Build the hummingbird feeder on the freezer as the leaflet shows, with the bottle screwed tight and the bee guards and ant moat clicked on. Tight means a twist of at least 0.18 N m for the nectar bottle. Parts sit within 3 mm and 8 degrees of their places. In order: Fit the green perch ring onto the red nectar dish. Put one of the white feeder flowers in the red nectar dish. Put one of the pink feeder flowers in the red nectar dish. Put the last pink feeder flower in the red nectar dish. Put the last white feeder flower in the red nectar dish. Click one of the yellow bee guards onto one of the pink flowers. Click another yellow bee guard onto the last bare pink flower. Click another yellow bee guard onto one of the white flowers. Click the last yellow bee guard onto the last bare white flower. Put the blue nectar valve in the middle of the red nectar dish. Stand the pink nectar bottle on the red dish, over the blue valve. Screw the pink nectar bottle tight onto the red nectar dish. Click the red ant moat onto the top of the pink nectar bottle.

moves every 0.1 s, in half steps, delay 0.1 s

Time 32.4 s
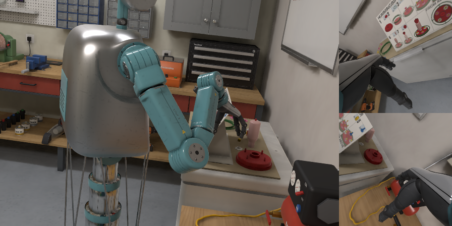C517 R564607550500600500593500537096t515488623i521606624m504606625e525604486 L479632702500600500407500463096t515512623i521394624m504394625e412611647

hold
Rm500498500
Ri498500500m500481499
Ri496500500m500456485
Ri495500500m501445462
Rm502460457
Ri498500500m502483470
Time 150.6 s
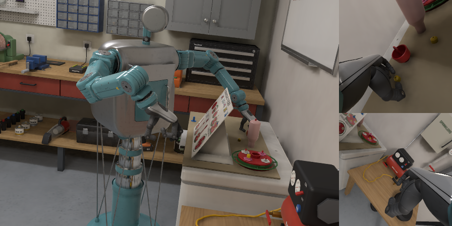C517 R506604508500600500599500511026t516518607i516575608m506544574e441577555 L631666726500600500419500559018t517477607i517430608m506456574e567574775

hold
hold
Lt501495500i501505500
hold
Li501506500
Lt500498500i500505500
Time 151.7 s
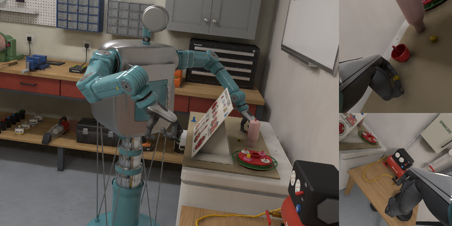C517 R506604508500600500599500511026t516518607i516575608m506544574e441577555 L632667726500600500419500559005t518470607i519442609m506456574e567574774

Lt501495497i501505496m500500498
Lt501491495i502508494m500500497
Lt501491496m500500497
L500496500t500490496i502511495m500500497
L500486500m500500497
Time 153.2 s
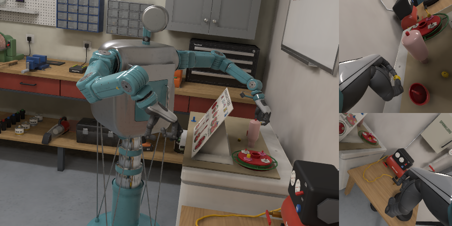C517 R506604508500600500599500511026t516518607i516575608m506544574e441577555 L641643700500600500446500584004t518468607i518442609m507455563e576571766

L522478399500526500500
L514482397500524500500e549488422
L506488396500520498500
L498492396500514498500
L486500396500512500500
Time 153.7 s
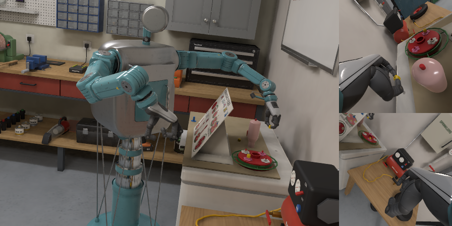C517 R506604508500600500599500511026t516518607i516575608m506544574e441577555 L645638672500600500465500594004t518468607i518442609m507455563e590569746

L476504397500510500500
L464514401500510500500
L454522408498510500500e512498442
L451532418498512500500
L449540430500514498500
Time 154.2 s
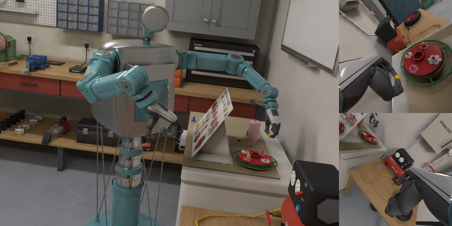C517 R506604508500600500599500511026t516518607i516575608m506544574e441577555 L636641646500600500475500597004t518468607i518442609m507455563e596569728

L458546450500512500500
L473544471498510500500
L488532488498508500500
L496516496
hold
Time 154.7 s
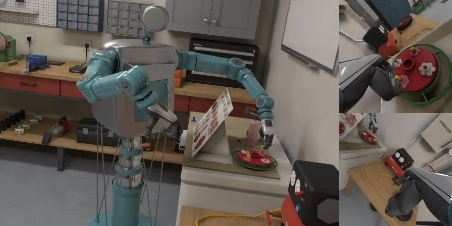C517 R506604508500600500599500511026t516518607i516575608m506544574e441576556 L629651636500600500484500599004t518468607i518442609m507455563e597574718

L500500500
hold
L500502500t500486492i504516490
L502504498t501481488i505520485
L502508494t501480488i505521485
L502510496t501479487i505522484
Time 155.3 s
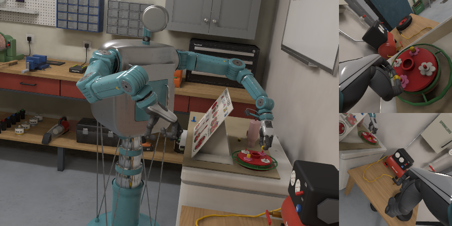C517 R506604508500600500599500511026t516518607i516575608m506544574e441576556 L629652636500600500484500599003t518467607i518442609m507455563e597574718

L502512498
L500512500
L500512500
L500512500
L500510498
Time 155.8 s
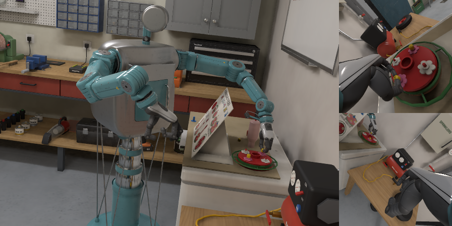C517 R506604508500600500599500511026t516518607i516575608m506544574e441576556 L629655636500600500484500599003t518467607i518442609m507455563e596576716

L500506500
L500500500
hold
hold
hold
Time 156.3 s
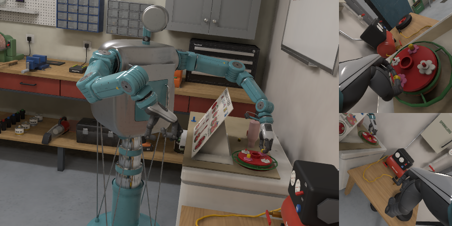C517 R506604508500600500599500511026t516518607i516575608m506544574e441576556 L629656635500600500485500599003t518467607i518442609m507455563e596577716

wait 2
L500502500t502474482i506526478
L500506500t503472480i507528476
L500512500t503471479i507528475
L500516500
L500520500
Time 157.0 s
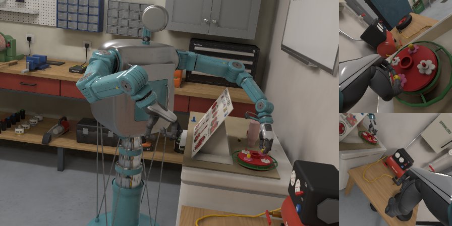C517 R506603509501600500599499511026t516518607i516575608m506544574e441576556 L629656635500600499484501599003t518467607i518442609m507455563e596577716

L500524500
L500528500t504471479i507528477
L500532500
L502502498
hold
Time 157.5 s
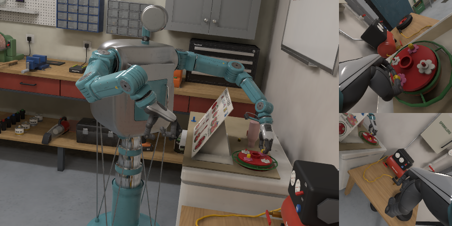C517 R505603509501600500599499511026t516518607i516575608m506544574e441576556 L629656635501600499484501599003t518467607i518442609m507455563e596578716

L502504498
hold
hold
hold
L498504502t502482490i504518489
Lt500498499i500502499
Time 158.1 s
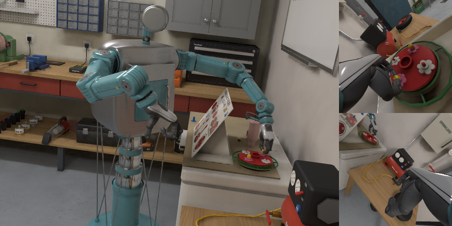C517 R506604508501600500599500511026t516518607i516575608m506544574e441576556 L629656635500600499484501599003t518467607i518442609m507455563e596578716

Lt500501500i500499500
Lt500502500i500498500
L498504502t500502500i500498500
Lt500503500i500498500
Lt500507500i499492499m500501504
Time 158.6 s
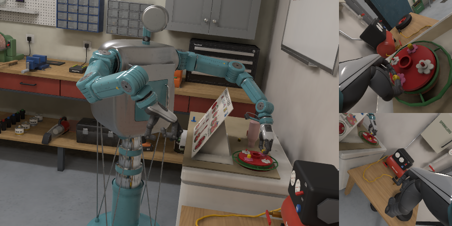C517 R506604508500600500599500511026t516518607i516575608m506544574e441576556 L629656635500600500485500599007t518469607i518439609m507455563e596578716

Lt499508500i498488498m500500506
Lt499505499i499492498m500500506
Li500498499m500500506
L500492500500502500500i500501500m500501505
L500476500500504500500
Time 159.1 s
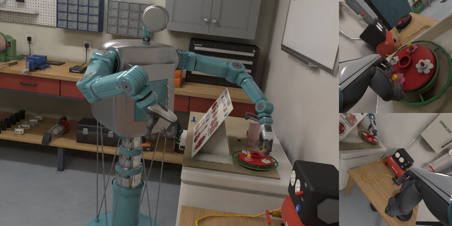C517 R506604508500600500599500511026t516518607i516575608m506544574e441576556 L629656635500600500485500599019t517477606i517429607m507456571e596578716

L490460508500508500500
L473448521498516498500m500500501
L459446536494524498500
L450452550492530498500
L446464560490532498500e485488579
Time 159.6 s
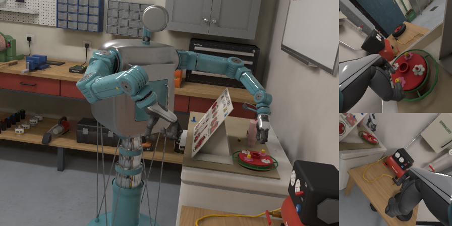C517 R506604508501600500599499511026t516518607i516575608m506544574e441576556 L623645641501600497499503600018t517477606i517430607m507457574e596573725

L447472566490534500500
L449476572490532500500
L453480582490530500500
L460486592494528502500
L468492597498522502500
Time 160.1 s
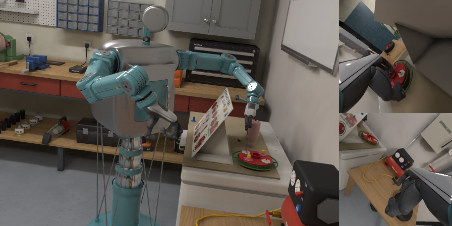C517 R506604508501600500599499511026t516518607i516575608m506544574e441577555 L609638660501599487527512595018t517477606i517430607m507457574e589572747

L480502599504514502500
L496516600508508502500
L510532594512502500500
L525550581514498499500
L530566563514498499500
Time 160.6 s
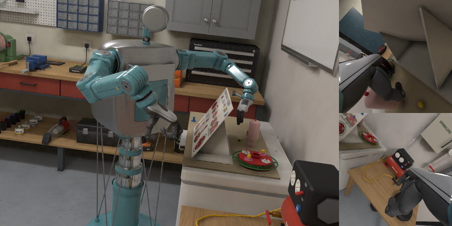C517 R506604509501600500599499511026t516518607i516575608m506544574e441577555 L607641686500600493536507593018t517477606i517430607m507457574e579571763

L530576541512500500500
L521572523508502500500
L510556512506502498500
L504536504
L502518500
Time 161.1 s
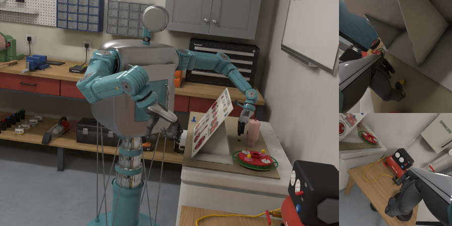C517 R506604508500600500599500511026t516518607i516575608m506544574e441577555 L613658694500600501536499593018t517477606i517430607m507457574e582573759

L500504500500502500500
L500500500
hold
hold
L502510498
L502520496498498502500
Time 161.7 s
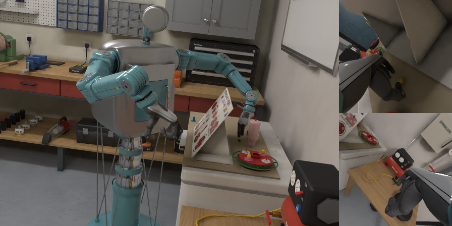C517 R506604508500600500599500511026t516518607i516575608m506544574e441577555 L613660694501600501537499593018t517477606i517430607m507457574e583574758

L502526496
L500526498
L500520500
L500514500e506498490
L500508500
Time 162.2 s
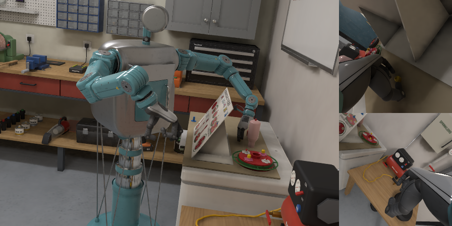C517 R506604508500600500599500511026t516518607i516575608m506544574e441577555 L613666694500600500536500593018t517477606i517430607m507457574e585576755

hold
hold
hold
Lt500497500i500503500
Lt500495500i500505500
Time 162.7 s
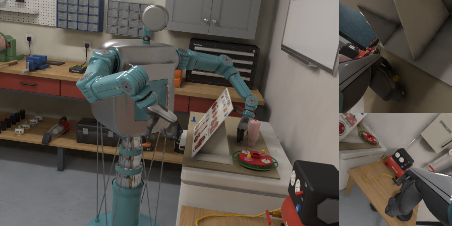C517 R506604508500600500599500511026t516518607i516575608m506544574e441576556 L613667694500600500536500593018t517477606i517430607m507457574e585576754

hold
Li500505500
Lt500498500i500505500
Li501505500
Lt501497500i501505500
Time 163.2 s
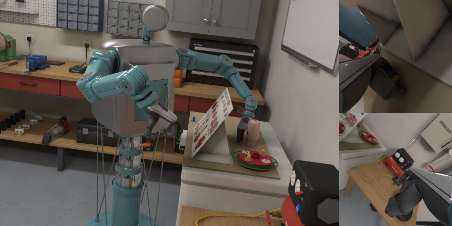C517 R506604508500600500599500511026t516518607i516575608m506544574e441576556 L613667694500600500536500593009t517471606i518438608m507457574e585576754

Lt501497500i501505500
Lt500496500i500505500
Lt500500499i500501499
Lt500496497i501504497m500500498
Lt501492496i502507495m500500497
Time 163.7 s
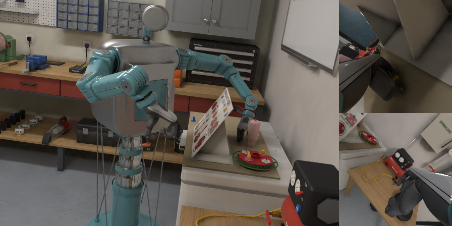C517 R506604508500600500599500511026t516518607i516575608m506544574e441576556 L613667694500600500536500593005t517469606i518442608m507457574e585576754

L500498500t501491496i502508495m500500497
L500490500t501491496i502510495m500500497
L500478500m500500497
L494460498m500500497
L486444497498498500500m500500497
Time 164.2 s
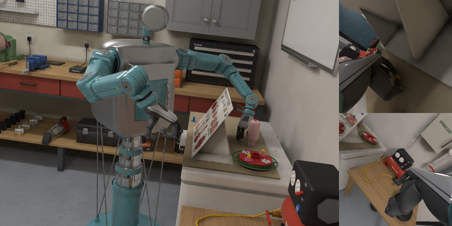C517 R506604508500600500599500511026t516518607i516575608m506544574e441576556 L613663694500600500536500593003t518467606i521442608m507457569e585575755

L469430485494502500500
L455424472492506500500i500511494m500500497
L454432450490510502500
L463444429490514502500
L481460411490514502500m500499498
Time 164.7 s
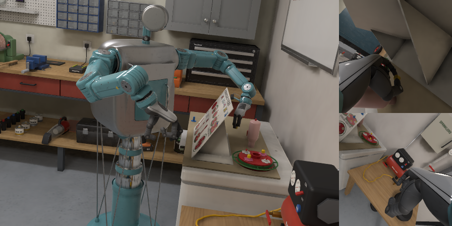C517 R506604509501600500599499511026t516518607i516575608m506544574e441576556 L604645685499600494541506591002t518467606i520442608m507456565e580571763

L500472402490510502500
L516482399492504502500
L526490399494496502500e541504424
L534496401498486500500e537500421
L540498404502478498500e531498423
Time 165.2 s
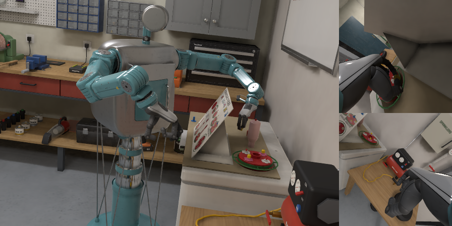C517 R506604508500600500599500511026t516518607i516575608m506544574e441576556 L606640659497599487544513589003t518467606i520442608m507455563e589573747

L541502410506472498500
L539506416508468498500
L539508422508464500500
L539510426508464500500
L539514428508464500500e507488420
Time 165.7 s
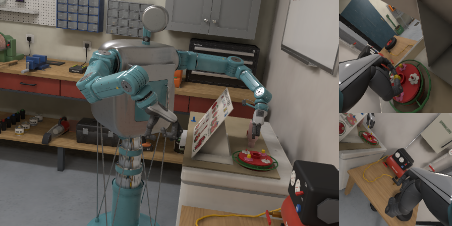C517 R506604508500600500599500511026t516518607i516575608m506544574e441577555 L617641636500600494517506598003t518467606i520442608m507455563e596572726

L539518428508464500500
L539526428506468500500
L534536435504472500500
L524540455502480500500
L513538477502488500500
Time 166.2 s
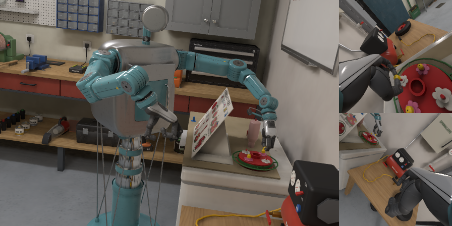C517 R506604508500600500599500511026t516518607i516575608m506544574e441576556 L626647617500600500489500599003t518467606i520442608m507455563e596573703

L506524494
L502508500500498498500t502492496
L500502500
hold
L500502500t502489495i500513493
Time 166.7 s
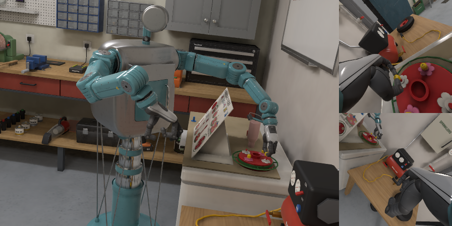C517 R506604508500600500599500511026t516518607i516575608m506544574e441576556 L627651616500600500485500599003t518467606i520442608m507455563e595576698

L502504498t503483490i502518488
L504508498t503481488i504520486
L504510498500498502500t503479488i505521486
L504512498
L502512498
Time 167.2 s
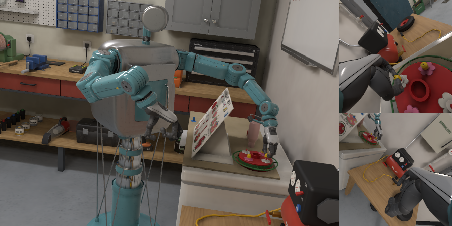C517 R506604508500600500599500511026t516518607i516575608m506544574e441576556 L628653615500600500485500599003t519467607i518442608m507455563e594578697

L500512500
L498512500
L500512500
L500510500
L500500500
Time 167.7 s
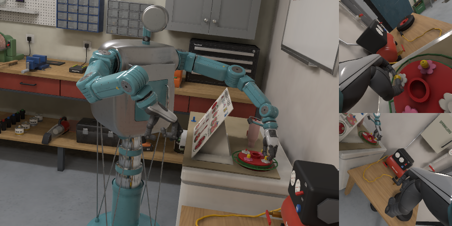C517 R506604509501600500599500511026t516518607i516575608m506544574e441576556 L628655615500600500484500599003t519467607i518442608m507455563e594580696

hold
hold
hold
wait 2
Lt502477486i505522484
L500504502t503472480i507526478
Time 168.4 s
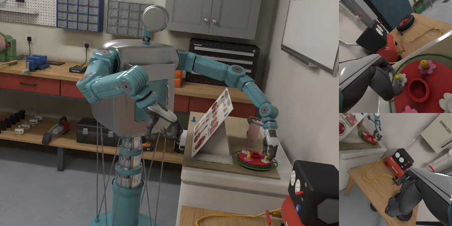C517 R506604508500600500599500511026t516518607i516575608m506544574e441576556 L628655615500600500484500599003t519467607i518443608m507455563e594580696

L500510502t503471479
L500514502i507527477
L500518502
L500522502
L500526502
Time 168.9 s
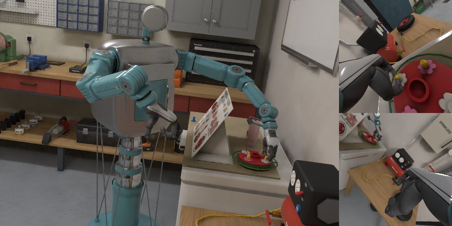C517 R506603509501600500599499511026t516518607i516575608m506544574e441576556 L628656615500600499484501599003t519467607i518442608m507455563e594580696

L500532502
L500536502
L502500500502500500500
hold
L500500500
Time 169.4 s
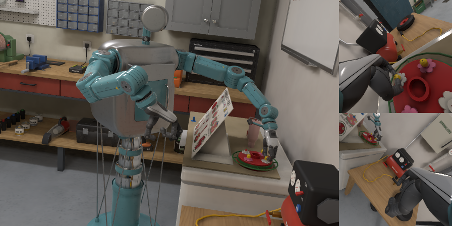C517 R506604508500600500599500511026t516518607i516575608m506544574e441577556 L629656615500600500484500599003t519467607i518442608m507455563e593581696

hold
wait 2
L500500502t502482489i504517489
Lt500498499i500502499
Lt500501500i500499500
Lt500502500i500499500
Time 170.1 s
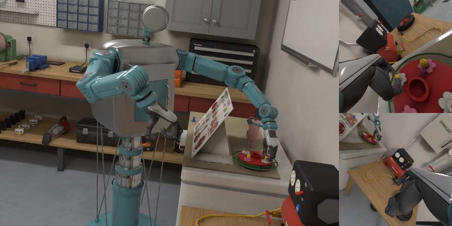C517 R506604508500600500599500511026t516518607i516575608m506544574e441576556 L628656615500600500484500599003t519467607i518442609m507455563e594581697

L500502500t500503500i500499500
L500502500t500503500i500498500
Lt499508501i499491499m500501504
Lt498508500i498487498m500501507
Lt498505499i499492499m500501507
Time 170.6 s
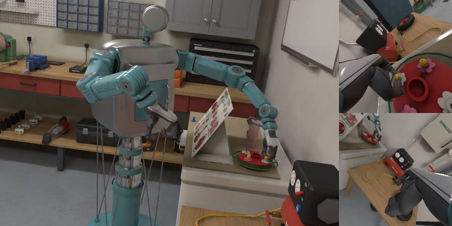C517 R506604508500600500599500511026t516518607i516575608m506544574e441576556 L628656615500600500484500599011t519472608i518437608m507456564e594581697

Lt499501499i500498500m500500506
L500492500
L500474502m499500503
L498452510
L497432526500498500500m500500501
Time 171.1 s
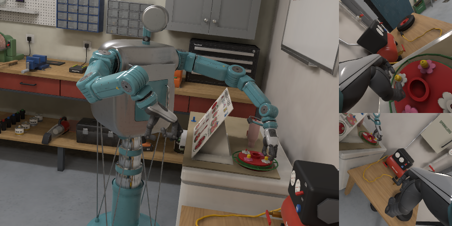C517 R506604508500600500599500511026t516518607i516575608m506544574e441576556 L628654615500600500484500599018t517477607i517430608m506457573e594579697

L494424548500498502500e514438561
L491426568500498502500
L489434582500496502500
L488444593500496504500
L488452599500496504500
